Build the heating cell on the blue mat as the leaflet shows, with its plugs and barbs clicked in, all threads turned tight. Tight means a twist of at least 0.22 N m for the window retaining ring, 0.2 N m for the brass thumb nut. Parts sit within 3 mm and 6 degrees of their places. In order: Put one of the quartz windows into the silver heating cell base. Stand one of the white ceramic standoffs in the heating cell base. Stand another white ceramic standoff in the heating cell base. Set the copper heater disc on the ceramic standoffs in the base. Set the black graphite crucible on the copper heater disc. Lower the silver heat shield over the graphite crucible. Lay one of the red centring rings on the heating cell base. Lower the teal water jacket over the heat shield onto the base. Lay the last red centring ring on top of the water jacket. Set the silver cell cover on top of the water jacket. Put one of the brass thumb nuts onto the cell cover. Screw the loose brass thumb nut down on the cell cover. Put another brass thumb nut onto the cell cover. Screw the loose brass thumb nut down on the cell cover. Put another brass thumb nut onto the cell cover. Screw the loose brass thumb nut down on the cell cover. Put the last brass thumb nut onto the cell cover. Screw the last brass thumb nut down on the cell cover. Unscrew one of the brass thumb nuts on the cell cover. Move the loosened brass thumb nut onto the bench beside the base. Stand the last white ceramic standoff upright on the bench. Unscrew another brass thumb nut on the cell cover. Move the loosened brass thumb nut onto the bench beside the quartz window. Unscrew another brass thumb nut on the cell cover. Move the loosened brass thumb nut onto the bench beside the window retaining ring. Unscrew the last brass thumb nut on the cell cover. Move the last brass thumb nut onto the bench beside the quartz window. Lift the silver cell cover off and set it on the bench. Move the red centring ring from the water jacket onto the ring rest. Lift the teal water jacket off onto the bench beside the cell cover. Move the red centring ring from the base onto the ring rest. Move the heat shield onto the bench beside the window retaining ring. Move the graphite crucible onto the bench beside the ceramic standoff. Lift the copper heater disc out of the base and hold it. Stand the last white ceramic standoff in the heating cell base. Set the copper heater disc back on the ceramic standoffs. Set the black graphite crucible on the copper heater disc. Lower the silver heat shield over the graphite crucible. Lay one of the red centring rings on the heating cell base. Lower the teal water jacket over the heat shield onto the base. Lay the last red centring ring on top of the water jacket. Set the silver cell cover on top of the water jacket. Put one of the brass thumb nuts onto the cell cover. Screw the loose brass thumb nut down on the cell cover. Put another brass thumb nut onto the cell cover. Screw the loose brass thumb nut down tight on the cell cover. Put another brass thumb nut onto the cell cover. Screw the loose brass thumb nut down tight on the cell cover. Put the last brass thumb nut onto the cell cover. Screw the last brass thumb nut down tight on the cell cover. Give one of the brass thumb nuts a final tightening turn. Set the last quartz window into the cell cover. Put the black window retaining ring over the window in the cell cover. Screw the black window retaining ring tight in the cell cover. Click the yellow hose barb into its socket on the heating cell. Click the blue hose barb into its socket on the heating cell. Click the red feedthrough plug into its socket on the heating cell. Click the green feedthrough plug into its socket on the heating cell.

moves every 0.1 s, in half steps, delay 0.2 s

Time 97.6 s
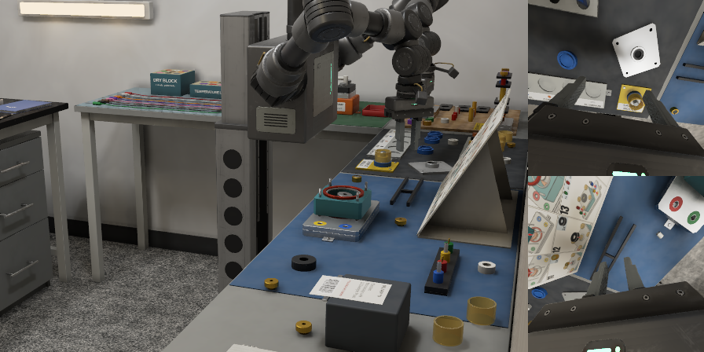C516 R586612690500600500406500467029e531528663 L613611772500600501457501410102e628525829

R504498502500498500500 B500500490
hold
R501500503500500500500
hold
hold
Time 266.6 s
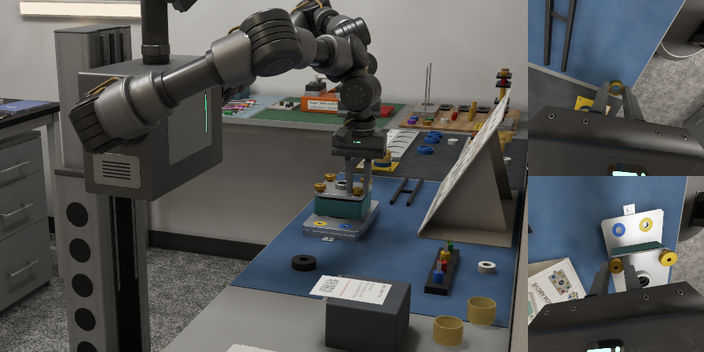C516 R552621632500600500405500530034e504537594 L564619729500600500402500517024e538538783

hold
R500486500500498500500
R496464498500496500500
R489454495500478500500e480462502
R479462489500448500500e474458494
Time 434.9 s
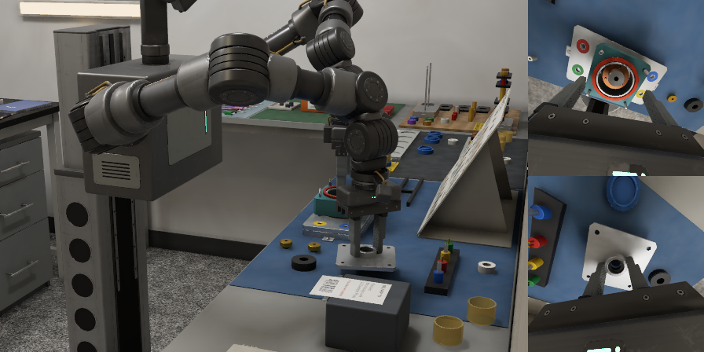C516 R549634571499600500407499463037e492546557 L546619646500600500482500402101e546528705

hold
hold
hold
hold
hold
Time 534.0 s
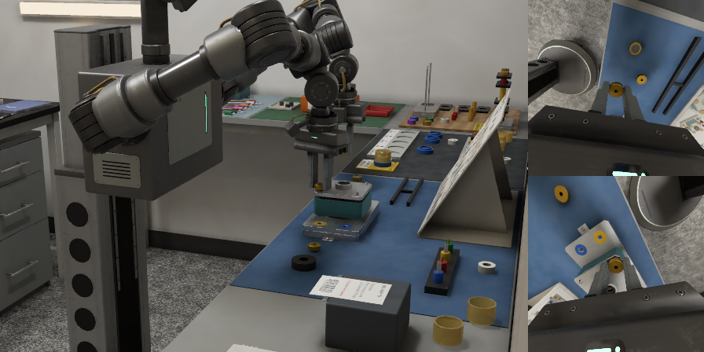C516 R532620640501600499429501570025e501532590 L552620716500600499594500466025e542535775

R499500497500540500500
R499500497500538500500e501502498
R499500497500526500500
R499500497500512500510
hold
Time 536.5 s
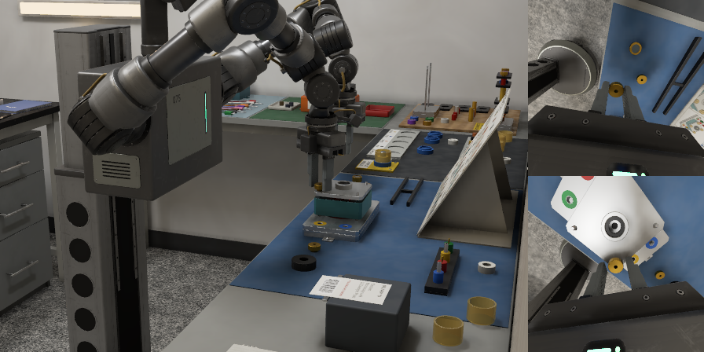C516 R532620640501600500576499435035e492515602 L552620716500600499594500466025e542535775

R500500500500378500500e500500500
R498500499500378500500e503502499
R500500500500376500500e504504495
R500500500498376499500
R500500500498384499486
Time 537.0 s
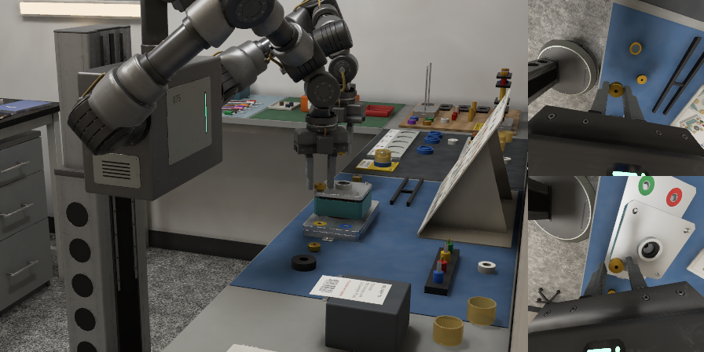C516 R532620640500600501592499539035e492515602 L552620716500600499594500466025e542535775

R498500499500426500500
R498498499500470500500
R499498497500492500500
hold
R499498497500502500495
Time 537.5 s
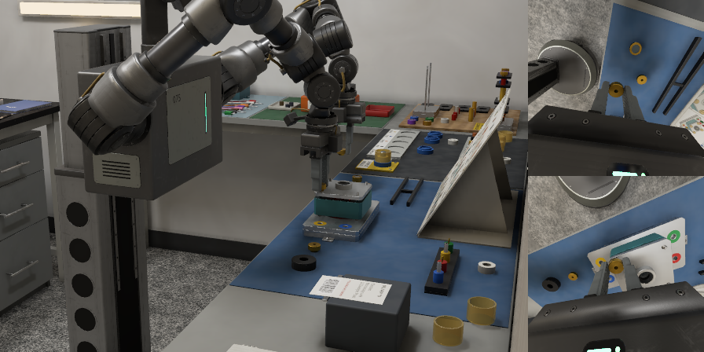C516 R532620640500600500546500589025e490513605 L552620716500600499594500466025e542535775

hold
hold
hold
R501500498500550500500
R501500498500600500500
R501500498500622500500
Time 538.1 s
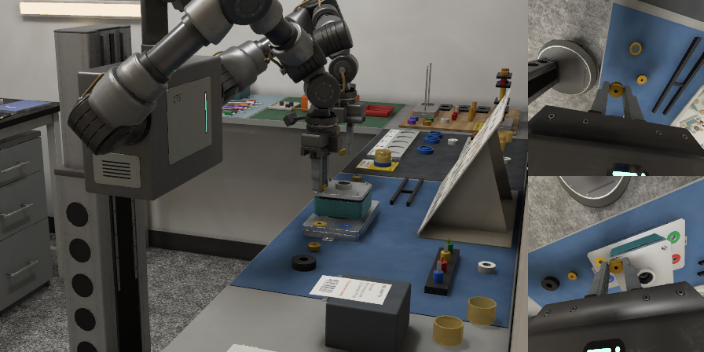C516 R532620640500600500557500582025e491514604 L552620716500600499594500466025e542535775

R499500497502622501500
R499500497502622501500
R498500499500624500500
R498500499500624500500e511518485
R498500499500622500500
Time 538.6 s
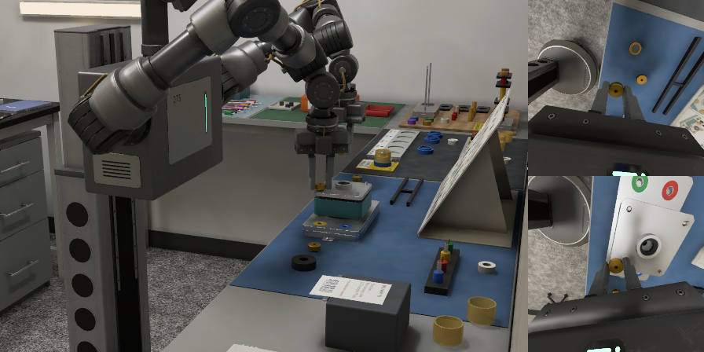C516 R533620640501600500599500485025e495520597 L552620716500600499594500466025e542535775

R498500499500624500500
R499500497500624500500
R499500497500624500500e510518487
R499500497500622500500
R499500497500622500500
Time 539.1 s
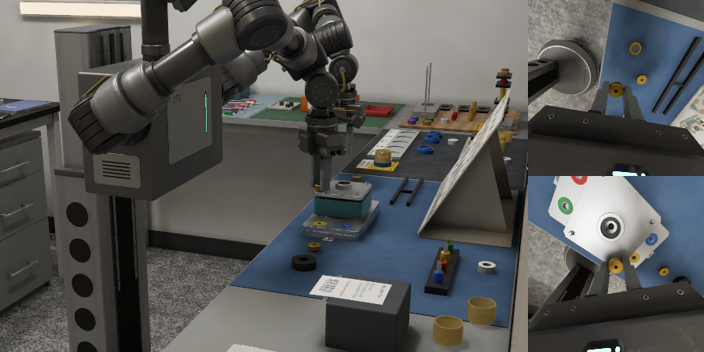C516 R532620640501600500530500405025e498525593 L552620716500600499594500466025e542535775

R499500497503622499500
R499500497503624499500e509520489
R499500497500624500500
R499500497500624500500
R499500497500622500500
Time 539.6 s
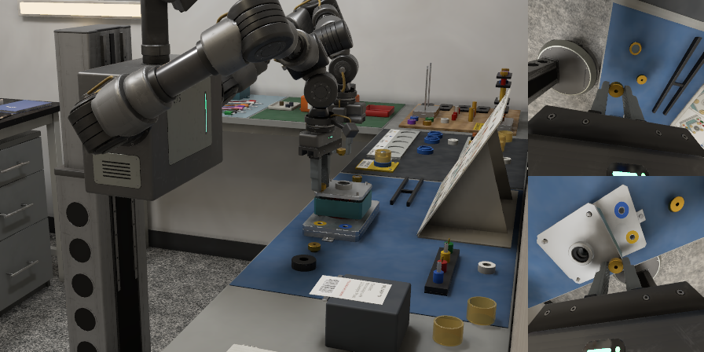C516 R532620640501600500427501431025e500530590 L552620716500600499594500466025e542535775

R499500497500622500500e502504501
R499500497502624501500e499496502
R499500497500624500500e499496502
R499500497500624500500e499496502
R499500497500624500500
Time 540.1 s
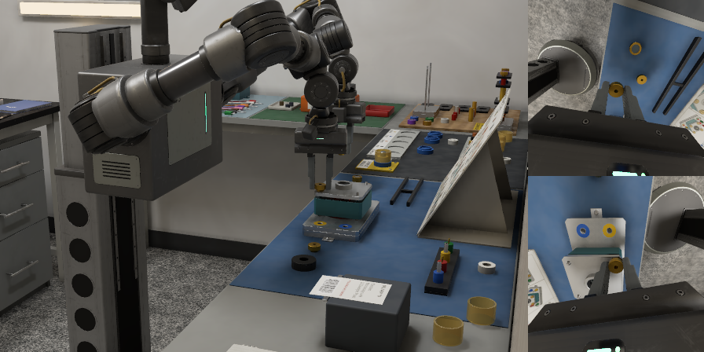C516 R533620640501600499406501535025e502532589 L552620716500600499594500466025e542535775

R499500497500614500500
R499500497500574500500e504510495
R499500497500532500510
hold
R498500499500488500500
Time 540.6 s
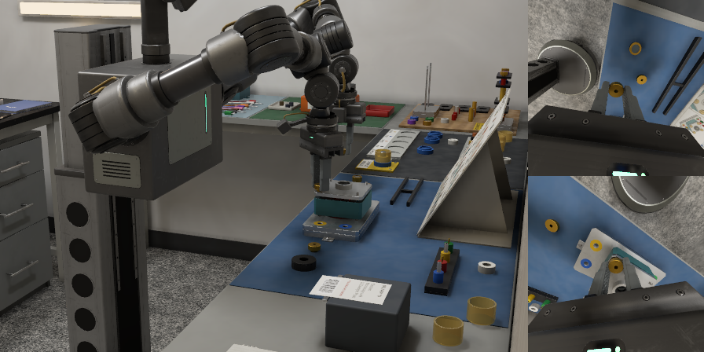C516 R532620640500600499459501591029e502534589 L552620716500600499594500466025e542535775

R499500502500448500500
R499500502500408500500
R500500500500386500500e488476508
R500500500500382500500
R500498500500382500500
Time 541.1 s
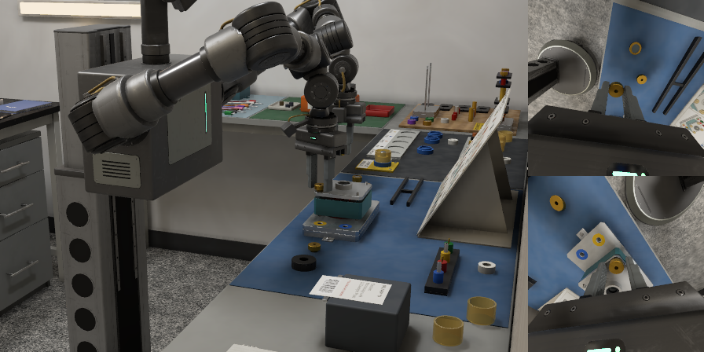C516 R532621640501600499416501555035e501532589 L552620716500600499594500466025e542535775

R500500500500382500500
R500500500500382500500e488476514
R498500499498382499500
R500498500498384499500
R500498500500382500500
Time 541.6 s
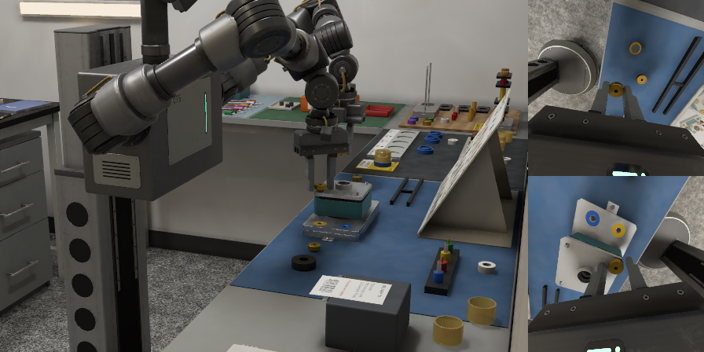C516 R532621640501600500412501453035e498526593 L552620716500600499594500466025e542535775

R500500500500380500500e488478512
R500500500500390500487
R500498500500428500500
R500500500500470500500
hold
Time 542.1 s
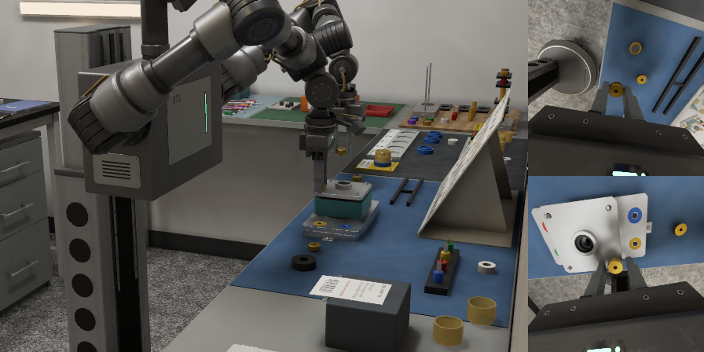C516 R532620640501600500487500401028e496521595 L552620716500600499594500466025e542535775

hold
R499500497500500500500
R499500497500500500496
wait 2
R499500497500546500500
R499500497500594500500e508514490
R499500497500616500500
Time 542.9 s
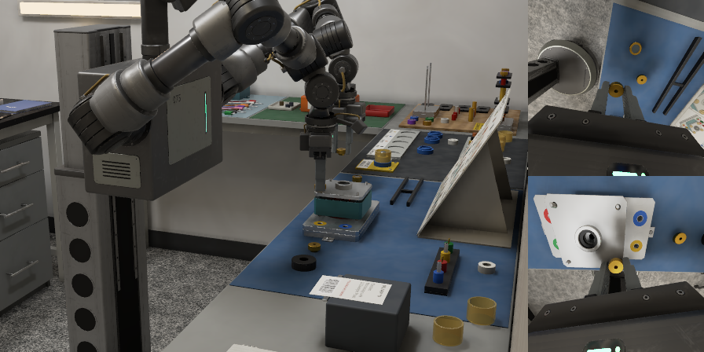C516 R533620640501600500479500402025e496522595 L552620716500600499594500466025e542535775

R499500497500616500500
R499500497500614500500e509518489
R499500497500616500500
R499500497500616500500
R499500497500616500500
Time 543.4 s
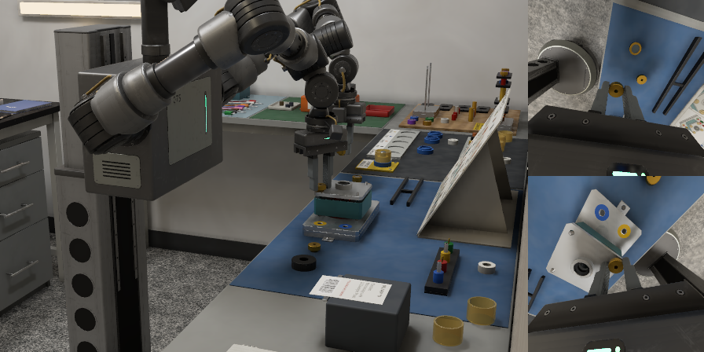C516 R533620640501600499405501469025e499527592 L552620716500600499594500466025e542535775

R499500497501616498500e509518489
R499500497501614498500
R499500497500614500500
R499500497502606501500e508518492
R499500497502568501500
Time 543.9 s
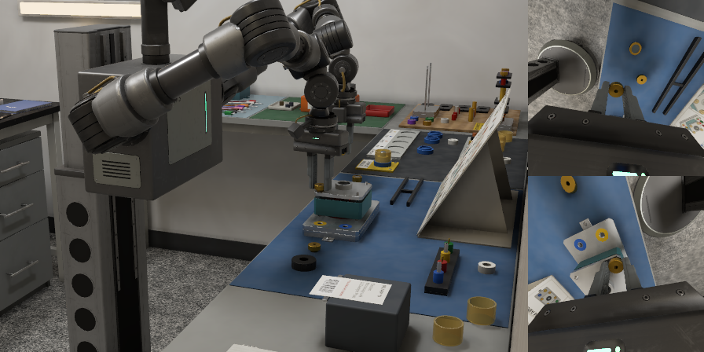C516 R533621640501600499426501567025e502533589 L552620716500600499594500466025e542535775

R499500497500528500500
hold
hold
R499500497500500500510
hold
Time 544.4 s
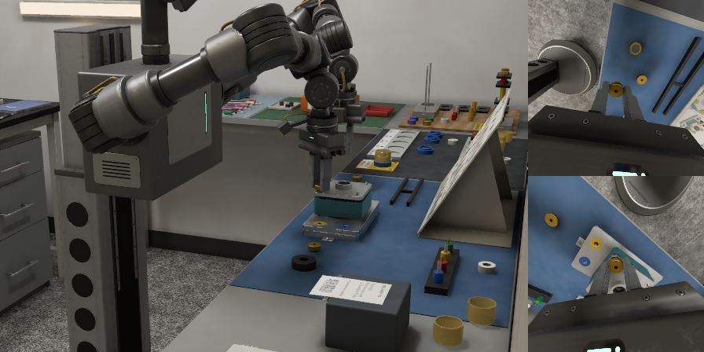C516 R533621640501600500449501586025e502534589 L552620716500600499594500466025e542535775

hold
hold
R499496502500498500500 L500498496500498500500
R498476499500496500500e487474505 L503496473500488500500
R498460490500490500504e472452504 L507492442500474500500
